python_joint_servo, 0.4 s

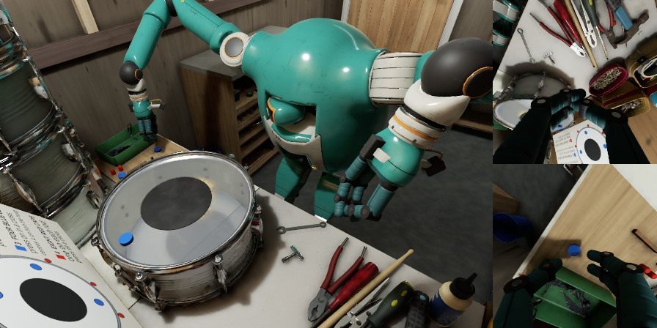R joints 67 123 -70 122 103 -57 -24, 327 -483 836, -1 0 -100, 74 67 0, 36, tips 0 -27 146, 12 26 147, -12 26 147. L joints 135 114 -91 131 -69 72 88, 411 290 1028, 31 -26 -91, 74 67 6, 0, tips 0 -1 139, 12 7 141, -12 0 145. Torso joints 403. Base. Camera 718 377 1378, -55 -54 -64, -65 75 -7
right.servo_j([1.169, 2.139, -1.228, 2.128, 1.806, -0.994, -0.425])
right.gripper.move(0.036)
right.move_thumb(0.000, -0.027, 0.146)
right.move_index(0.012, 0.026, 0.147)
right.move_middle(-0.012, 0.026, 0.147)
left.servo_j([2.361, 1.983, -1.595, 2.289, -1.205, 1.259, 1.529])
left.gripper.move(0.000)
left.move_thumb(0.000, -0.001, 0.139)
left.move_index(0.012, 0.007, 0.141)
left.move_middle(-0.012, 0.000, 0.145)
torso.move(0.403)
base.move(0.000, 0.000, 0.000)

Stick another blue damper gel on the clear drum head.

right.servo_j([1.144, 2.114, -1.247, 2.126, 1.765, -0.954, -0.401])
right.move_index(0.012, 0.025, 0.147)
left.move_thumb(0.000, 0.007, 0.142)
left.move_index(0.012, -0.006, 0.147)
left.move_middle(-0.012, -0.007, 0.148)
